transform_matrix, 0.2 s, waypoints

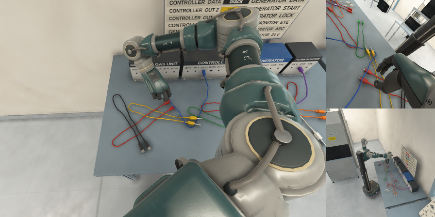R 407 -274 897, -5 -12 -99, -100 4 5, 23, tips 15 28 125, 24 66 125, 7 66 126, -10 40 66, -21 39 59. Base. Head -37 60. Camera 106 -45 1441, 39 -30 -87, -61 -79 0
matrix: -0.035 -0.998 -0.054 0.407 -0.992 0.041 -0.118 -0.274 0.120 0.049 -0.992 0.897; gripper: 0.023; thumb: 0.015 0.028 0.125; index: 0.024 0.066 0.125; middle: 0.007 0.066 0.126; ring: -0.010 0.040 0.066; little: -0.021 0.039 0.059
base: 0.000 0.000 0.000
head: -0.653 1.052

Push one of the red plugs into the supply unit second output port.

matrix: -0.029 -0.998 -0.051 0.407 -0.992 0.035 -0.120 -0.274 0.122 0.047 -0.991 0.867; index: 0.024 0.065 0.126
head: -0.652 1.051
